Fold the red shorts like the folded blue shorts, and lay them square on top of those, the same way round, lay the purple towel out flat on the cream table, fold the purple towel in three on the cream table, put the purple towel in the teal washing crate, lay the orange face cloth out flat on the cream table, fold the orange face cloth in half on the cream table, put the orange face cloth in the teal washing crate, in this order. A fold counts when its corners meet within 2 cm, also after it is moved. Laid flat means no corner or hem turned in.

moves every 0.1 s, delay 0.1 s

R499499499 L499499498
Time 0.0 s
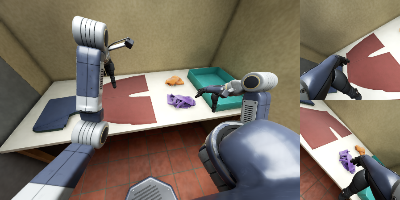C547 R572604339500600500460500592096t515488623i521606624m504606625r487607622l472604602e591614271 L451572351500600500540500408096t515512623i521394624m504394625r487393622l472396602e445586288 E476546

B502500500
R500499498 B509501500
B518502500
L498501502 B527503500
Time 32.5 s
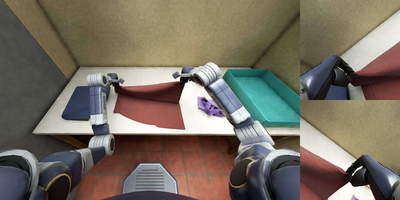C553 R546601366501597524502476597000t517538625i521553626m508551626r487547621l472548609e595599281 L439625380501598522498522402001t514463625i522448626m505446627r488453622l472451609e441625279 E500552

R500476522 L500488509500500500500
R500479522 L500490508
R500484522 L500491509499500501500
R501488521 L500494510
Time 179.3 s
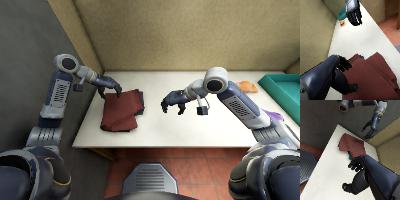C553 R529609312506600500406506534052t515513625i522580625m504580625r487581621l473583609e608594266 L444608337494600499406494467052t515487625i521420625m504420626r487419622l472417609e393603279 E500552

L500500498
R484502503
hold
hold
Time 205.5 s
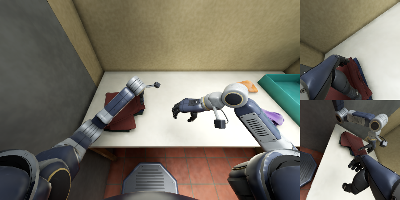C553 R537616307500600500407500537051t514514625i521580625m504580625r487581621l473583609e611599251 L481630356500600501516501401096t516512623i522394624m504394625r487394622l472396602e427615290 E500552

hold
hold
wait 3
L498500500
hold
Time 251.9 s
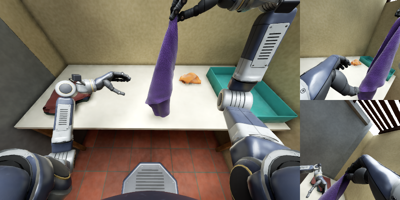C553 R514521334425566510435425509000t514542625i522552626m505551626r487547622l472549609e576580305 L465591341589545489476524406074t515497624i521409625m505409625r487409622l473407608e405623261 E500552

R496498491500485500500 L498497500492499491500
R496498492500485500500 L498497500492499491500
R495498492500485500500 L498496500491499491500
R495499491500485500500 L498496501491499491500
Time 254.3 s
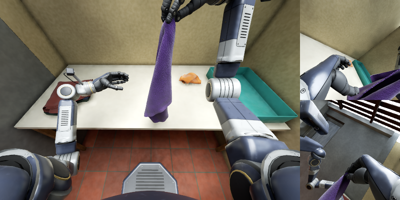C553 R509520325431566470440425474000t514543625i522552626m505551626r487547622l472549609e563572311 L463587342598510483483499401074t515497624i521409625m505409625r487409622l473407608e409625259 E500552

hold
hold
hold
hold
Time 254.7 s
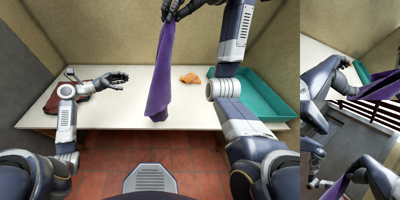C553 R509520325431566470440425474000t514543625i522552626m505551626r487547622l472549609e563572311 L463587342598510483483499401074t515497624i521409625m505409625r487409622l473407608e409625259 E500552

hold
hold
hold
hold
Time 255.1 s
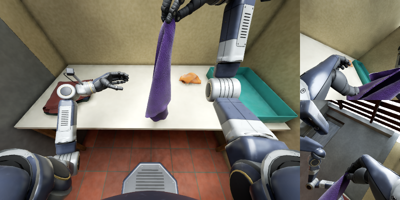C553 R509520325431566470440425474000t514543625i522552626m505551626r487547622l472549609e563572311 L463587342598510483483499401074t515497624i521409625m505409625r487409622l473407608e409625259 E500552

hold
hold
hold
hold
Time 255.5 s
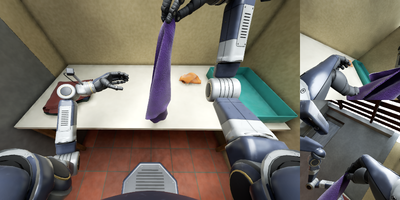C553 R509520325431566470440425474000t514543625i522552626m505551626r487547622l472549609e563572311 L463587342598510483483499401074t515497624i521409625m505409625r487409622l473407608e409625259 E500552

hold
hold
hold
hold
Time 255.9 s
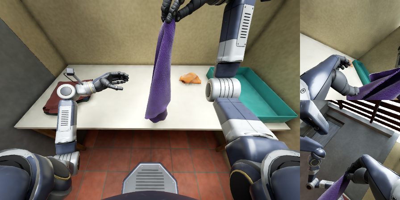C553 R509520325431566470440425474000t514543625i522552626m505551626r487547622l472549609e563572311 L463587342598510483483499401074t515497624i521409625m505409625r487409622l473407608e409625259 E500552

hold
hold
hold
hold
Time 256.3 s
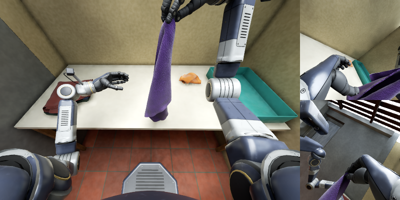C553 R509520325431566470440425474000t514543625i522552626m505551626r487547622l472549609e563572311 L463587342598510483483499401074t515497624i521409625m505409625r487409622l473407608e409625259 E500552

hold
hold
hold
hold
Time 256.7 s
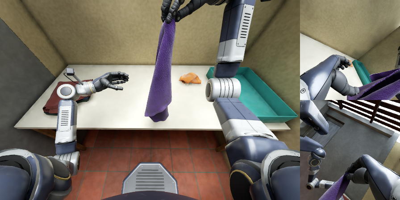C553 R509520325431566470440425474000t514543625i522552626m505551626r487547622l472549609e563572311 L463587342598510483483499401074t515497624i521409625m505409625r487409622l473407608e409625259 E500552

hold
hold
hold
hold
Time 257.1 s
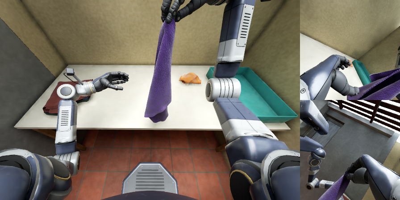C553 R509520325431566470440425474000t514543625i522552626m505551626r487547622l472549609e563572311 L463587342598510483483499401074t515497624i521409625m505409625r487409622l473407608e409625259 E500552

hold
hold
hold
hold
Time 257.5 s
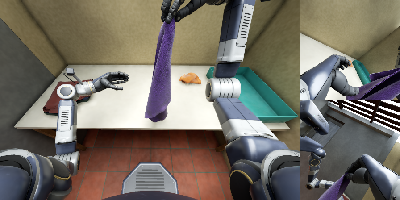C553 R509520325431566470440425474000t514543625i522552626m505551626r487547622l472549609e563572311 L463587342598510483483499401074t515497624i521409625m505409625r487409622l473407608e409625259 E500552

hold
hold
hold
hold
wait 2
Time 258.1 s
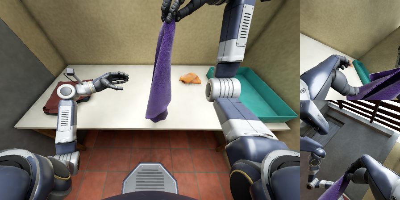C553 R509520325431566470440425474000t514543625i522552626m505551626r487547622l472549609e563572311 L463587342598510483483499401074t515497624i521409625m505409625r487409622l473407608e409625259 E500552

hold
hold
hold
hold
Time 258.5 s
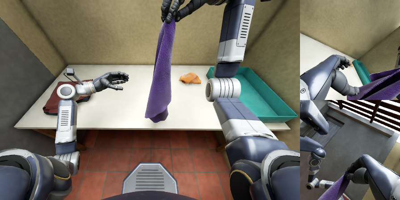C553 R509520325431566470440425474000t514543625i522552626m505551626r487547622l472549609e563572311 L463587342598510483483499401074t515497624i521409625m505409625r487409622l473407608e409625259 E500552

hold
hold
hold
hold
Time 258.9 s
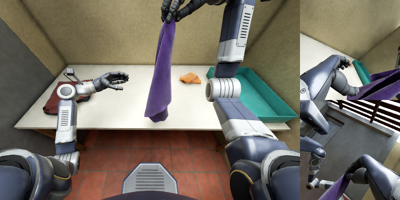C553 R509520325431566470440425474000t514543625i522552626m505551626r487547622l472549609e563572311 L463587342598510483483499401074t515497624i521409625m505409625r487409622l473407608e409625259 E500552

hold
hold
L503498502500501500500t500498500i500503500m499502500r500502500l500504501
L505497505500503499500t500490500i500511500m499511500r500510500l500508501
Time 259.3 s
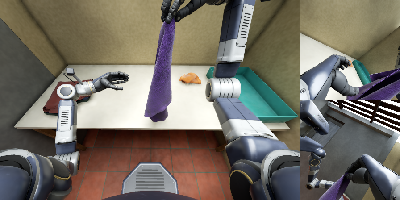C553 R509520325431566470440425474000t514543625i522552626m505551626r487547622l472549609e563572311 L464586343598510482482499402071t515497624i521411625m504410625r487410622l473410609e409625260 E500552

L508497507500505499500t501495500i500503500m500501500r500506500l500504501
L510497509499507499500t501482499i500508500m500504499r500506500l500503500
L513496511499509499500t500497500i500503500m500504500r500503500l500503500
L516495513500510499500t500498500m500505500
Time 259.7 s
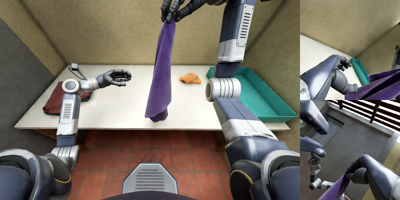C553 R509520325431566470440425474000t514543625i522552626m505551626r487547622l472549609e563572311 L468585347596508472472498404051t515483624i521419625m504416625r487417622l473415609e407621268 E500552

L520494515500512499500t500501500i500502500m500501500
L523494515499513498500t500501500i500501500m500502500
L525495512499513498500e505479533
L525495508500514499500
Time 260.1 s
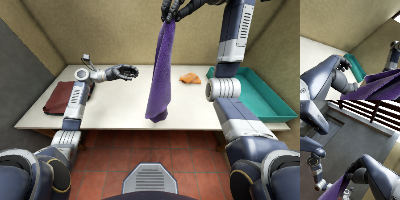C553 R509520324431566470440425474000t514543625i522552626m505551626r487547622l472549609e563572311 L478583353588505453454498411051t515486624i521420626m504419625r487418622l473417609e408612282 E500552

L525495505500514498500
L526496503499514498500
L528497503499514499500
L528497502500513499500
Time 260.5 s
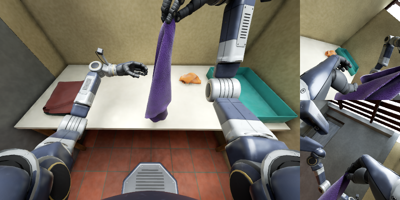C553 R509520324431566470440425474000t514543625i522552626m505551626r487547622l472549609e563572311 L489582354576503435435499424051t515486624i521420625m504420625r487418622l473417609e415604295 E500552

L526497501500512498500
L522497500499511498500
L519498500499509499500
L516498499500507499500
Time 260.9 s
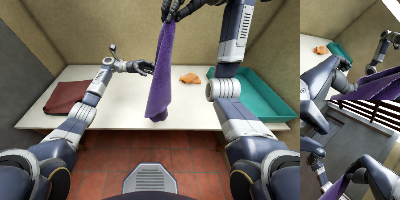C553 R509520324431566470440425474000t514543625i522552626m505551626r487547622l472549609e563572311 L499581354564500423423500436051t515486624i521420626m504420625r487418622l473417609e425597304 E500552

L511499499500505500500
L508499499500504500500
hold
hold
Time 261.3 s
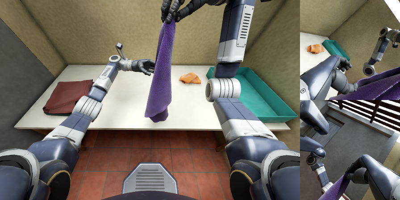C553 R509520324431566470440425474000t514543625i522552626m505551626r487547622l472549609e563572311 L502580354558500419419500442051t515486624i521420626m504420625r487418622l473417609e430593307 E500552

hold
hold
hold
hold
hold
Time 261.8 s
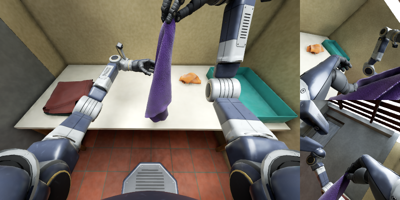C553 R509520324431566470440425474000t514543625i522552626m505551626r487547622l472549609e563572311 L502580354559500419419500441051t515486624i521420625m504420625r487418622l473417609e430594307 E500552

hold
hold
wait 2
L501499497
L502499496
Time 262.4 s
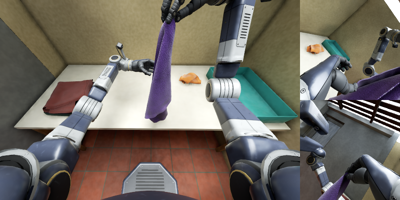C553 R509520324431566470440425474000t514543625i522552626m505551626r487547622l472549609e563572311 L502580354559500419419500441051t515486624i521420625m504420625r487418622l473417609e430594306 E500552

L503499495
L505499493
L506498492
L507497491e497502498
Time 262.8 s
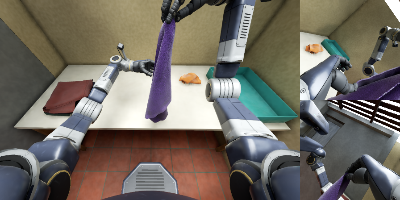C553 R509520324431566470440425474000t514543625i522552626m505551626r487547622l472549609e563572311 L504580352559500419419500441051t515486624i521420626m504420625r487418622l473417609e430596305 E500552

L508498490
L509498489
L510498489
L510499488
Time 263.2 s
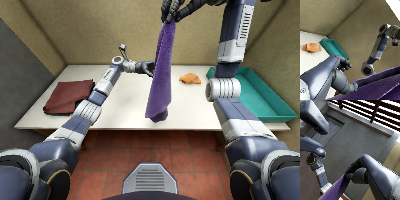C553 R509520324431566470440425474000t514543625i522552626m505551626r487547622l472549609e563572311 L508579348559500419419500441051t515486624i521420626m504420625r487418622l473417609e429598304 E500552

L510499489
L510499489
L509500490
L508500491
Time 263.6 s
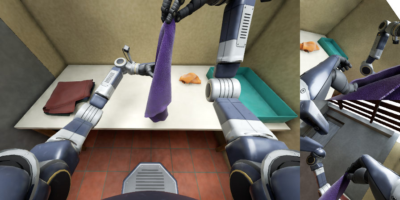C553 R509520324431566470440425474000t514543625i522552626m505551626r487547622l472549609e563572311 L513579343559500419419500441051t515486624i521420626m504420625r487418622l473417609e429601302 E500552

L507499493
L505499494
L504499495
L503500496
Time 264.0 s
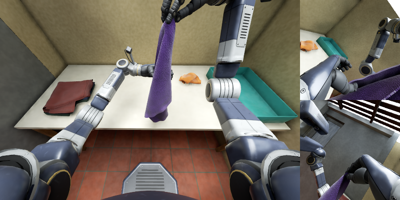C553 R509520324431566470440425474000t514543625i522552626m505551626r487547622l472549609e563572311 L516579341559500419419500441051t515486624i521420625m504420625r487418622l473417609e429603301 E500552

hold
L500499498
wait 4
L499499498
hold
hold
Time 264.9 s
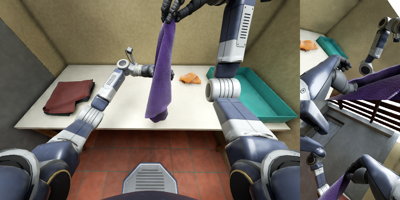C553 R509520324431566470440425474000t514543625i522552626m505551626r487547622l472549609e563572311 L516579341559500419419500441051t515486624i521420626m504420625r487418622l473417609e429603301 E500552

L499499499
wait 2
L498500502
L496500506
L494499511
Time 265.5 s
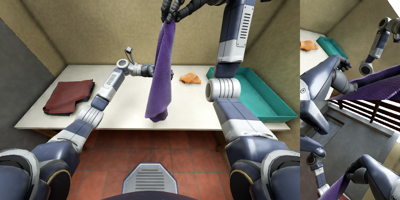C553 R509520324431566470440425474000t514543625i522552626m505551626r487547622l472549609e563572311 L515579343559500419419500441051t515486624i521420625m504420625r487418622l473417609e429602301 E500552

L492499514
L489500515
L486501515
L480502510500496500500
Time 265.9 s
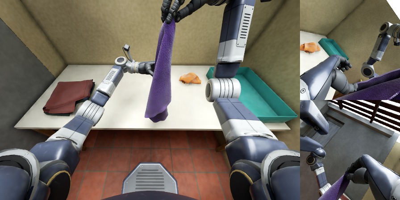C553 R509520324431566470440425474000t514543625i522552626m505551626r487547622l472549609e563572311 L510580350559499419419500441051t515486624i521420625m504420625r487418622l473417609e431597305 E500552

L475505503500492500500e479509490
L468510499500488500500
L463514496500484500500
L462518495500483500500
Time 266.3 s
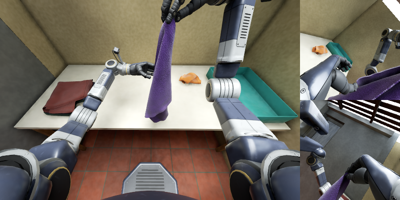C553 R509520324431566470440425474000t514543625i522552626m505551626r487547622l472549609e563572311 L497584351572500431431500428051t515486624i521420626m504420625r487418622l473417609e419606295 E500552

L465521495500483500500
L471523494500483500500
L477524492500484500500
L481526488501484500500e499526458
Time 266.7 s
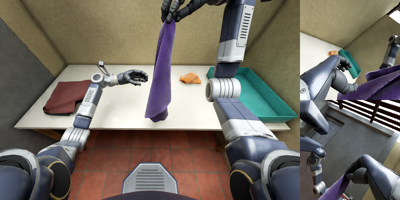C553 R509520324431566470440425474000t514543625i522552626m505551626r487547622l472549609e563572311 L484594350588499453453500412051t515486624i521420626m504420625r487418622l473417609e414619278 E500552

L483528483501484500500
L484530477500484500500
L486531473500484500500
L490530473500485500500
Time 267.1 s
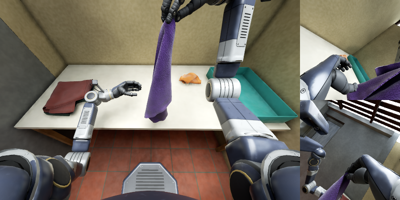C553 R509520324431566470440425474000t514543625i522552626m505551626r487547622l472549609e563572311 L477608342597499477477500403051t515486624i521420626m504420625r487418622l473417609e422632254 E500552

L493528475500487500500
L496524478500490501500
R500500499 L498520481500492501500
L499515485500494500500
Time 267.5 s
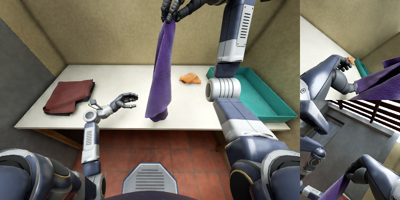C553 R509520325431566470440425474000t514543625i522552626m505551626r487547622l472549609e563572311 L474619334600500495495500400051t515486624i521420625m504420625r487418622l473417609e442636237 E500552

L499511489500496500500
L500506493
hold
hold
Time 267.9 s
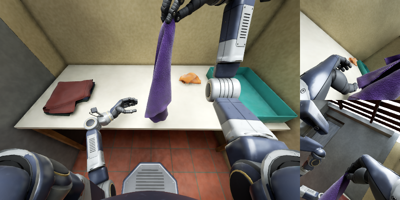C553 R509520325431566470440425474000t514543625i522552626m505551626r487547622l472549609e563572311 L474622331600500499499500400051t515486624i521420626m504420625r487418622l473417609e449635233 E500552

hold
L500499499
R500499498
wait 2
L500499499t500499500i500501500m500501500r500501500l500501500
L500495499500499500500t500495500i500505500m500505500r500505500l500505500
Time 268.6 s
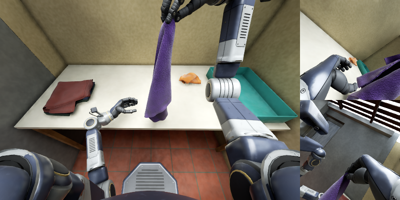C553 R509520325431566470440425474000t514543625i522552626m505551626r487547622l472549609e563572311 L474622331600500498498500400051t515486624i521420626m504420625r487419622l473417609e448635233 E500552

L500490499
L501486498500498500500t500496500i500505500m500505500r500505500l500505500
L502481498500497500500t500496500i500504500m500504500r500505500l500504500
L503476498501497500500t500493499i500505500m500502500
